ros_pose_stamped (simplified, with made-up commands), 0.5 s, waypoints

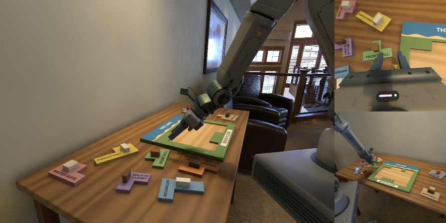R 326 446 84, 30 60 -74, 90 -44 0, 39. Camera -272 588 347, 94 -18 -27, -19 -98 1
pose: {position: {x: 0.3262, y: 0.4457, z: 0.0837}, orientation: {x: -0.790, y: -0.495, z: -0.307, w: 0.190}}
gripper: {position: 0.0390}

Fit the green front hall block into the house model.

pose: {position: {x: 0.2847, y: 0.4760, z: 0.0792}, orientation: {x: -0.773, y: -0.522, z: -0.300, w: 0.200}}
